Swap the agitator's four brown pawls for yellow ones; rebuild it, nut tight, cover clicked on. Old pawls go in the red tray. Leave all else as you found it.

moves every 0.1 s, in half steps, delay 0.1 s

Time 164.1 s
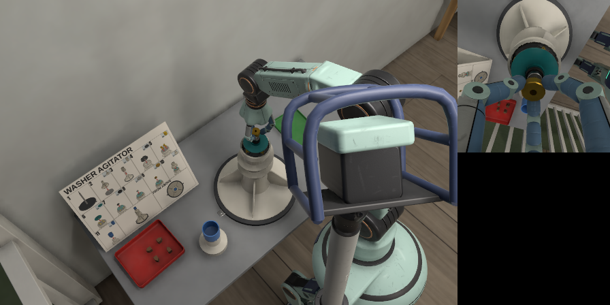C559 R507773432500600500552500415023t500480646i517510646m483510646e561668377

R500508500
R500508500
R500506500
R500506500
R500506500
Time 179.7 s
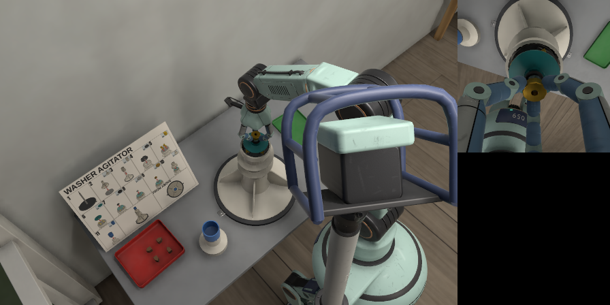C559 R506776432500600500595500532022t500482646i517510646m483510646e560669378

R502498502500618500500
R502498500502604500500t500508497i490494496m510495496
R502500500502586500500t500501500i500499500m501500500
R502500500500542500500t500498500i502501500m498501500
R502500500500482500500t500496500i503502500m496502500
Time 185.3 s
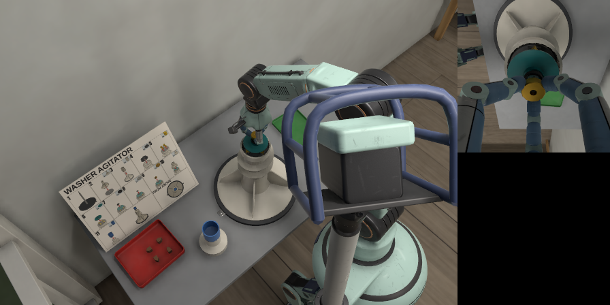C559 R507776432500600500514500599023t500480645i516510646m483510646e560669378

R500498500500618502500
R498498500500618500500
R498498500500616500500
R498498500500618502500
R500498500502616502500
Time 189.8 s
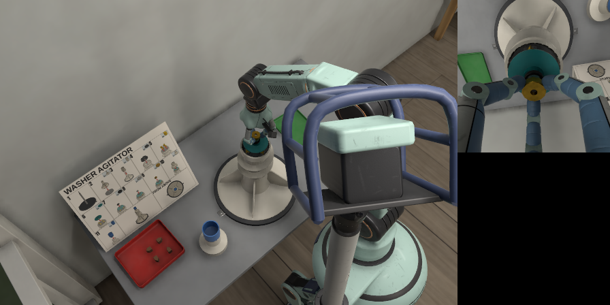C559 R507777432500600500405500532023t500480646i517510646m484509645e560669379

R500498500500606502500
R498500500500608500500
R498498500500606500500
R498498500500608502500
R498498500500596502500
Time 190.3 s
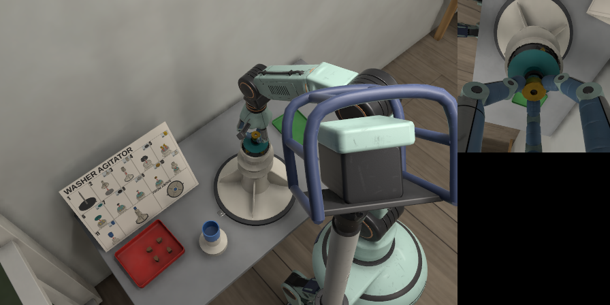C559 R507777432500600500468500595023t500480646i517510645m483509645e560669379

R498498500500572500500
R498498502500556500500
R498498502502552502500
R498498502502554502500
R498498502500552500500
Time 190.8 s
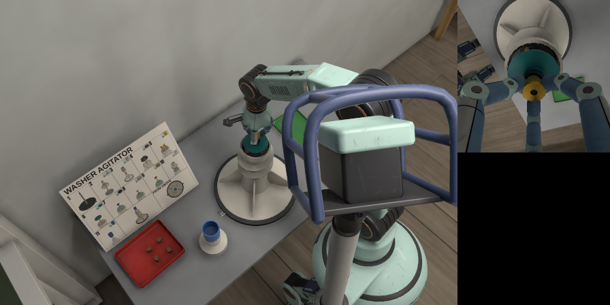C559 R507777432500600500531500595023t500480646i517509645m484510645e560669378

R498498502500552500500
R498498502500552500500
R498498502500554500500
R498498502500554500500i480492490
R498498502502552502500
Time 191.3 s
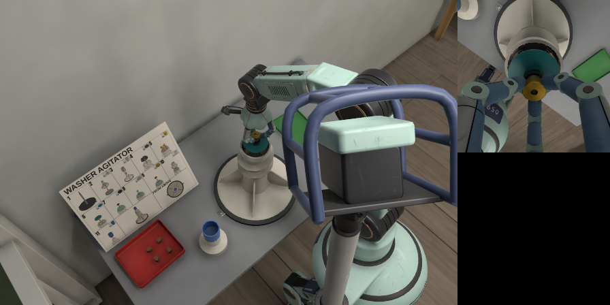C559 R507777432501600500569500572023t500481646i518509645m485511645e560669379

R499498504502552502500i479493489m515488491
R499498504500546500500
R500498502500530500500t500511495i482498491m512487492
R500498500500520500500t500512495i480499491m513484491
R500498500500518500500t500513494i479499490m514482490
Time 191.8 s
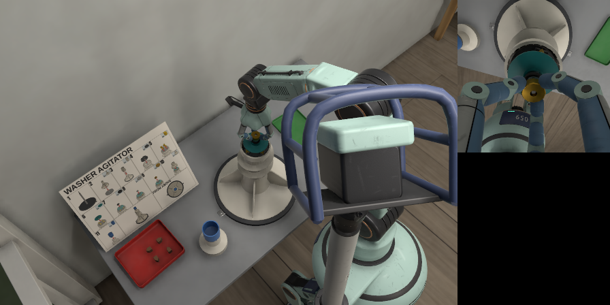C559 R507777432500600500590500544022t500481645i518505645m485514645e560669379

R500498500500518500500i478500490m513481490
R500498500500518500500i478501490
R500498498500520500500
R500498498500520500500i477502490m513480489
R502498500500518500500m512479489
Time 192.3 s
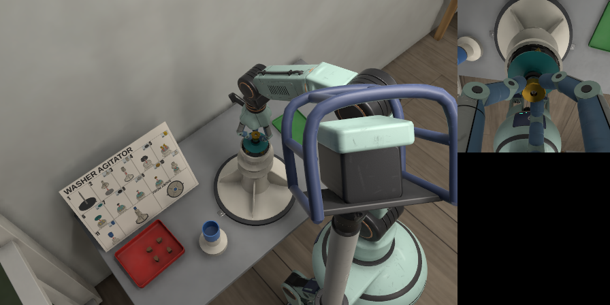C559 R506777432500600500596500528022t500482645i517506645m485514645e560669379

R500498500500518500500
R500498498500518500500i477504489m511478489
R500498498502518500500
R500500500500498500500
hold
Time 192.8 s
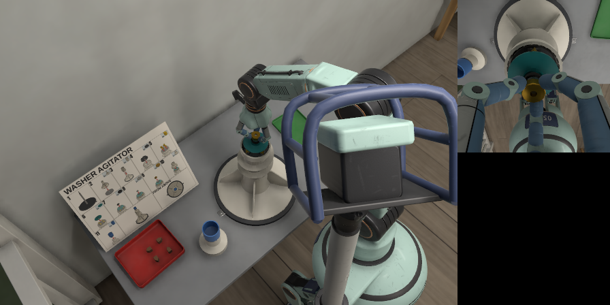C559 R507777432500600500598500519022t500481645i517507645m484513646e560669379

Rt501512494i477504490m511477489
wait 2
Rt500509496i484499493m512485492
Rt500503499i494500498m504494498
Rt500499500i501501500m499501500
Rt500497500i502502500m497501500
Rt500495500i503504500m495502500
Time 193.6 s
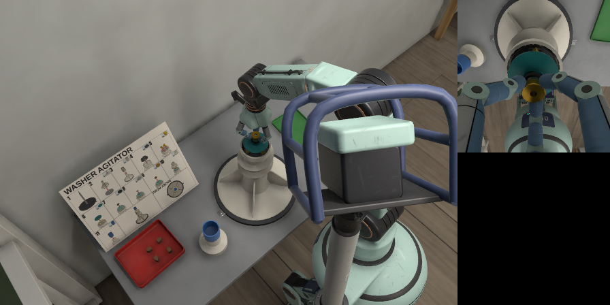C559 R506777432500600500598500520026t500480646i519507645m482514646e560669379

Rt500493500i505506500m494501500
Rt500495501i505506501
Rt500497501m497500501
R500496500m499499501
R500478498
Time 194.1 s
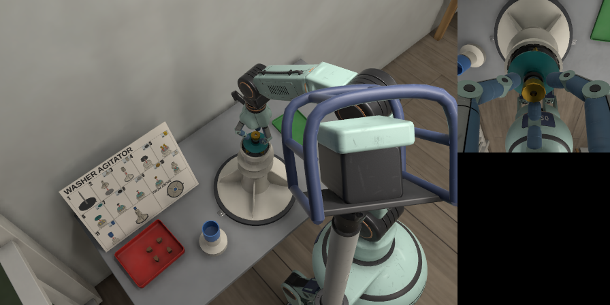C559 R507776432500600500598500520039t500473646i524513646m476515647e560669379

R497460495500494500500t500493500i505504501m494502500
R483466476500468500500t500483500i514508501m486508500
R469484454500440500500
R458504440500422498500
R452516430500410498500t500497500
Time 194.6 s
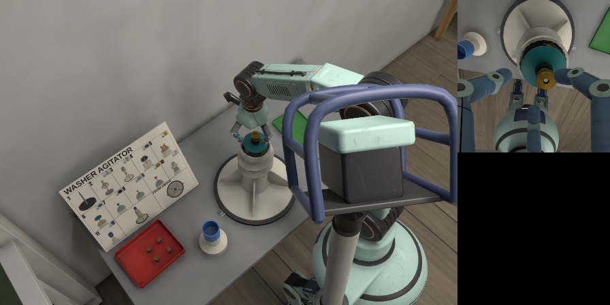C559 R502770425500600500587500550067t500457647i536520647m464521647e561668375

R450526428498404500500
R452532430498404500500
R455540435498404500500
R456548437498404500500
R459556444500404502500
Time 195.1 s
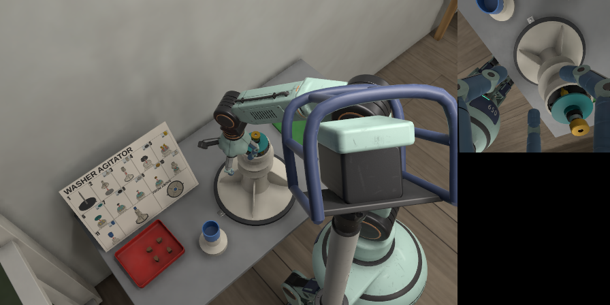C559 R489779406502600501514499599071t500456647i538521647m462522647e554670375

R462560449500406502500
R464566449498404500500
R464568449498406500500
R466568452500406502500
R466570452500404502500
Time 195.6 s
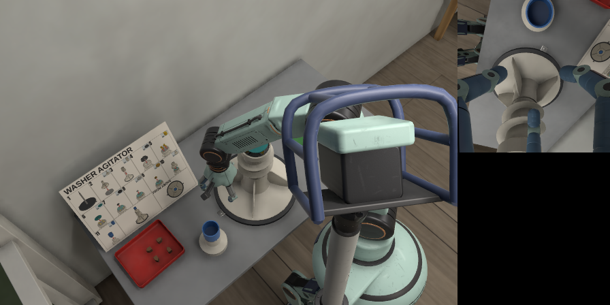C559 R477798391501600501424500565071t500456647i538521647m462522647e539676375

R464570449498402500500
R464568449498406500500
R469564456500414502500
R477556466500426502500
R486550479500456502500
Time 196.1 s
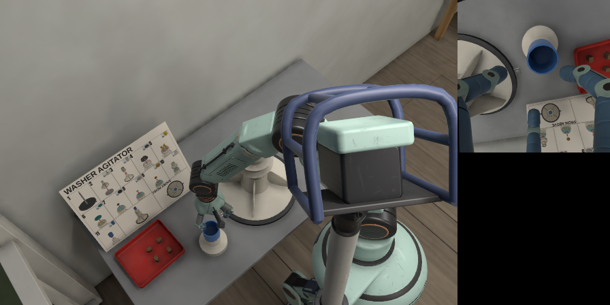C559 R469815379501600500400501493071t500456647i538521647m462522647e523685373

R492544488500484502500
R497526495500496500500
hold
hold
hold
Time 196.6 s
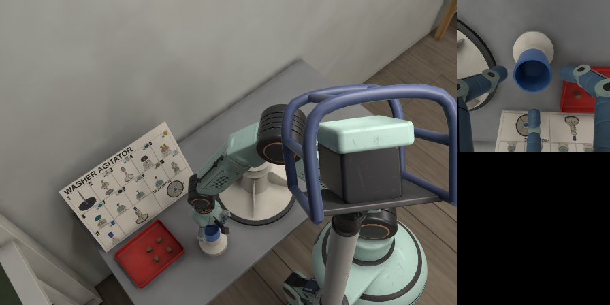C559 R468823377500600500402500479071t500456647i538521647m462522647e519689373

R500518500
R500540500
R500560500
R500566500
R502562500500500502500
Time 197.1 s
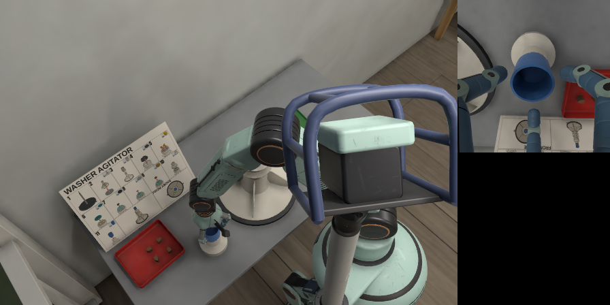C559 R468833377500600500402501479071t500456647i538521647m462522647e512696374

R502548500
R500538500
R500532500
R500530500
R500528500t500506500i494497500m505497500
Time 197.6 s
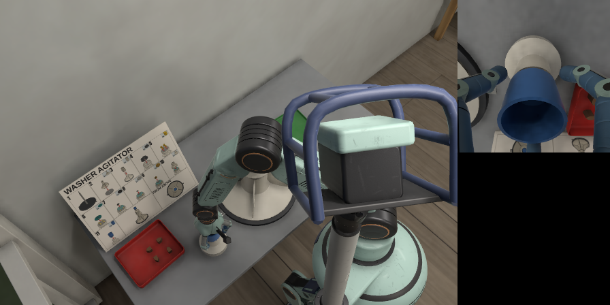C559 R468845377500600500402500479071t500456647i538521647m462522647e506704375

R500518500t500512500i489494500m511494500
Rt500512500i489494500m511494500
Rt500505500i496498500m504497500
Rt500508497i489493496m510494496
Rt500520492i474485487m525485488
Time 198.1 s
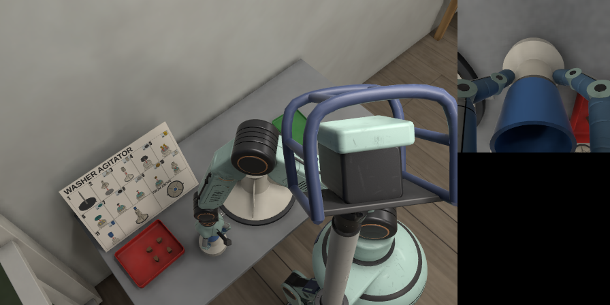C559 R468848377500600500402500479052t500466647i529517647m471517647e504705375

Rt500531485i462478475m537478476
Ri463479476m536479477
Ri464479478
Ri465479478
hold
hold
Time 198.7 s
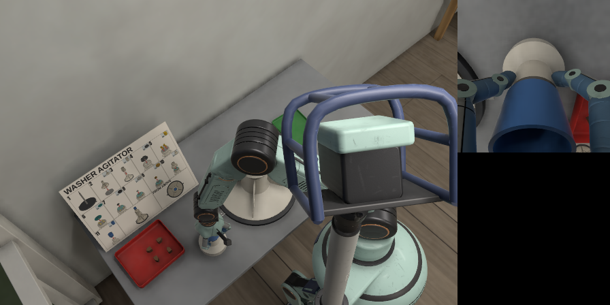C559 R468848377500600500402500479048t500468645i527516646m472517646e504705375

R502476502
R505450505
R514424519
R524406532
R528394539
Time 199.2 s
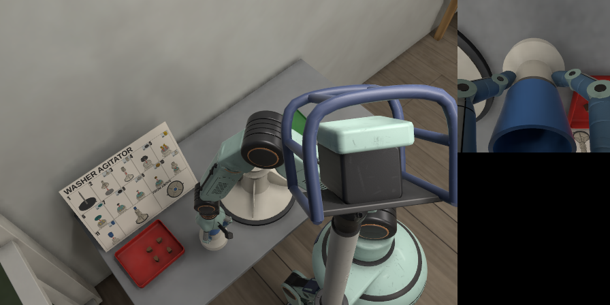C559 R471833381499600500402499479048t500468645i527516646m472517646e514694376

R531390544
R531390544
R529388543
R529388543
R531388544
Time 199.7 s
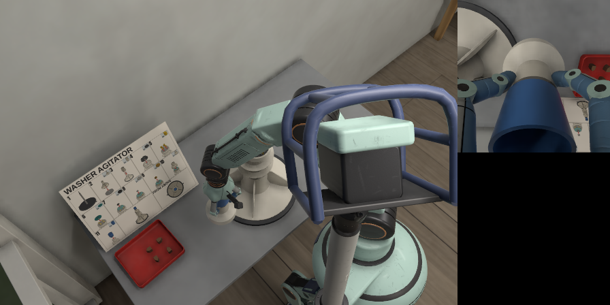C559 R479802392499600500402499479048t500468645i527516646m472517646e539676377

R531390544
R531386546
R531386546
R529388543
R529386543
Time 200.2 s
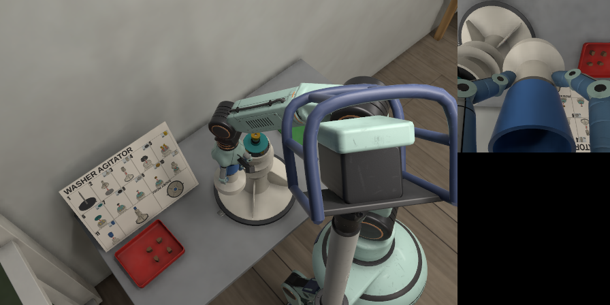C559 R488771404499600499402499479048t500468645i527516646m472517646e559668372

R531388546
R536394553501500496500
R542410562
R549460574
R554510581
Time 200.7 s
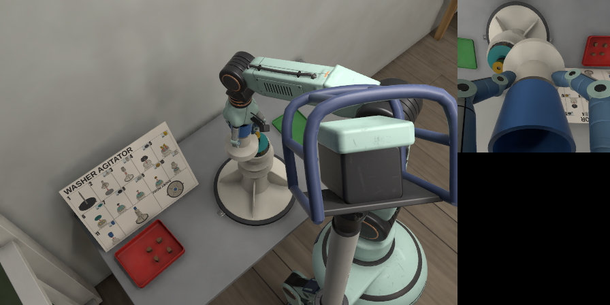C559 R499748420499600499402499478048t500468645i527516646m472517646e568666370

R545540567
R531552546
R517552526
R509552514
R504548509i465478478m535478477
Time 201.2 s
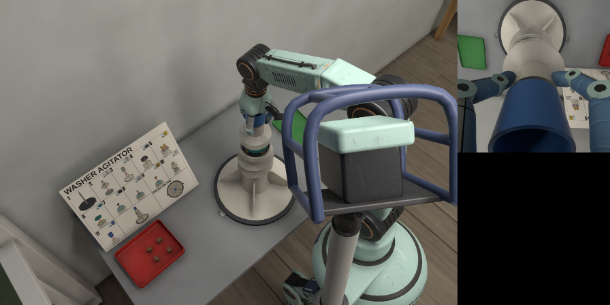C559 R506761431500600499402500479048t500468645i527516646m472517646e565667374

R501542504502500500500
R502526500
hold
hold
hold
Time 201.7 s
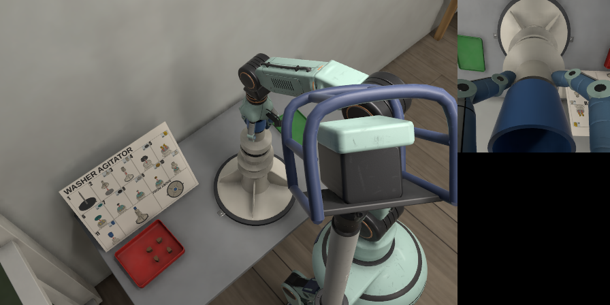C559 R507767432500600500402500479048t500468645i527516646m472517646e563668375

hold
R498504500
R498508502
R498510502
R498510500
R500510500
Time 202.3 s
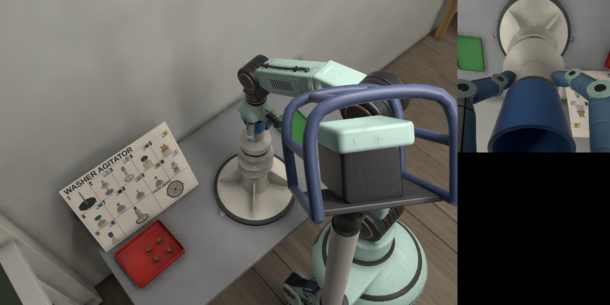C559 R506769432500600500402500479048t500468645i527516646m472517646e562668376

R500510500
R500510500
R500510500
R500510500
R500510500
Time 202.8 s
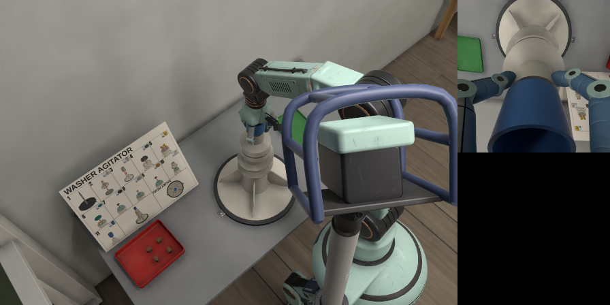C559 R506772432500600500402500479048t500468645i527516646m472517646e561668377

R500508500
R500508500
R500512500
R500516500
R500518500
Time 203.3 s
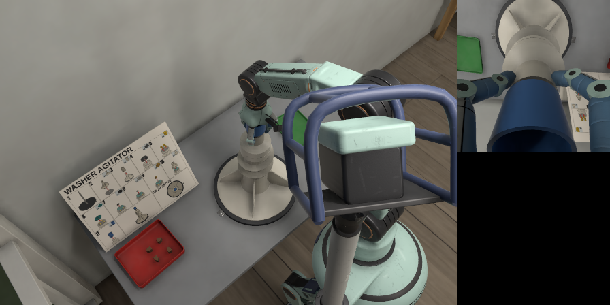C559 R506773432500600500402500479048t500468645i528516645m473517645e561668377

R500522500
R500526500i464480478m535479479
R500526500
R500526500
R498500502500500500500
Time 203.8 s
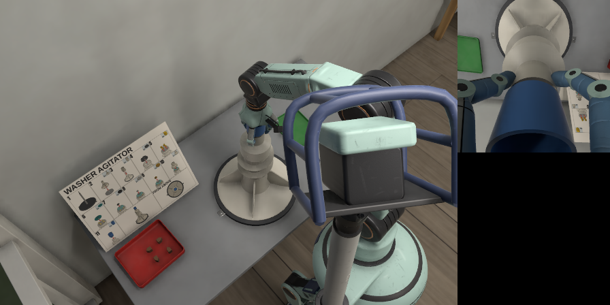C559 R507774432499600501402500479048t500468645i527516645m473517645e561668378

hold
R498504502500500500500
R500504500
hold
hold
R500500500
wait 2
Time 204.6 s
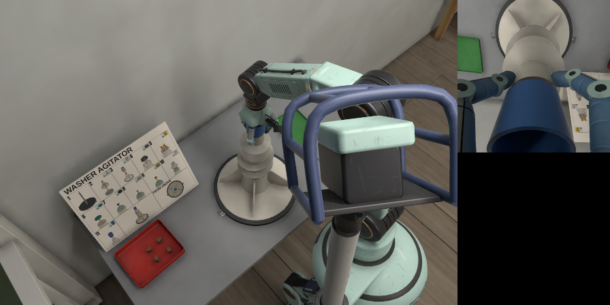C559 R506773432500600501402500479049t500467645i528516645m472517646e561668377

hold
R500500500
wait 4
Rt500517495i479487491m522487491
Rt500502500i498499500m502499500
Rt500498500i501501500m499501500
Rt500497500i503502500m497502500
Rt500491500i508505500m492505500
Rt500489500i510506500m490505500
Rt500492501i508504501m492504501
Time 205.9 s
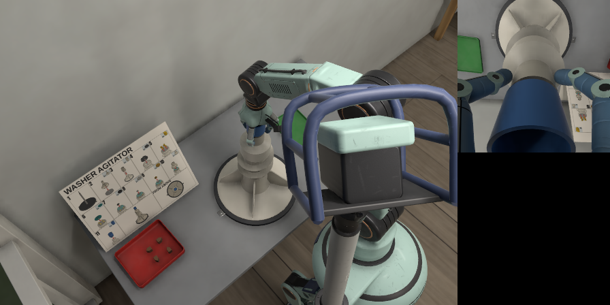C559 R506773432500600500402500479070t500456646i536521646m463522646e561668377

Rt500497501
R500490500
R500470500
R500446500
R500418500
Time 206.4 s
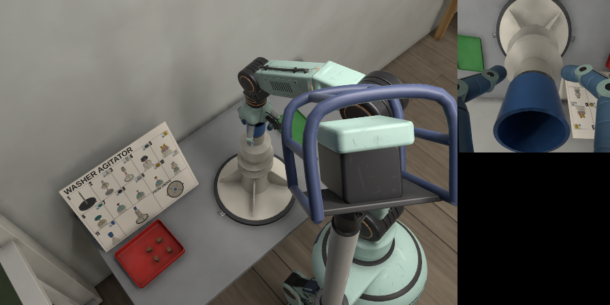C559 R506764432500600501402500479074t500455647i539522647m461523647e563667375

R508400492
R524400476
R542418460
R560448441
R563476438
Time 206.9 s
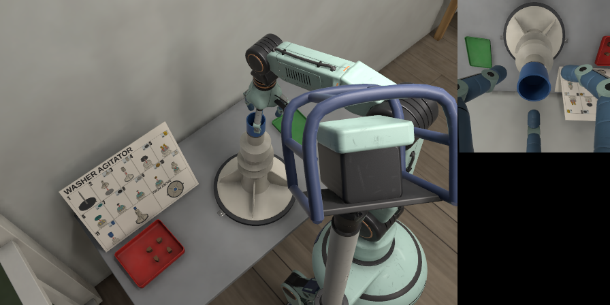C559 R515744424499600501402499478074t500455647i539522647m461523647e577665362

R550486449
R532492468
R513496487
hold
hold
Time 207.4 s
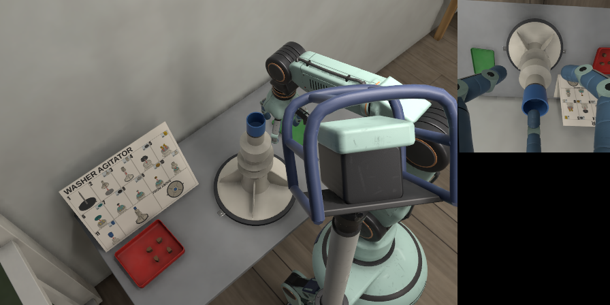C559 R522741416499600501402500478074t500455647i539522647m461523647e584665354

hold
hold
hold
hold
hold
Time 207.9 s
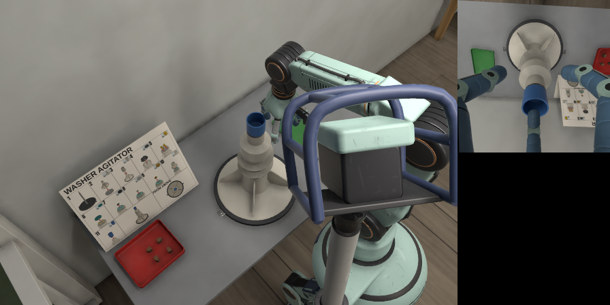C559 R522741416500600500402500478074t500455647i539522647m461523647e584665355

hold
hold
hold
hold
hold
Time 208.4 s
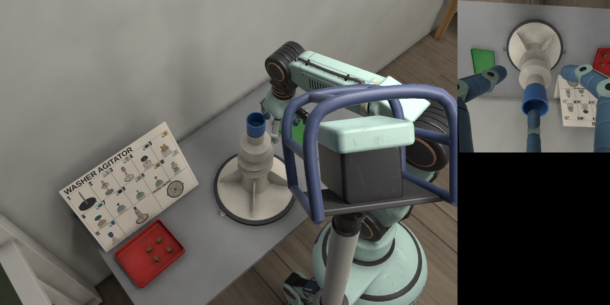C559 R522741416500600500402500478074t500455647i539522647m461523647e584665355

done
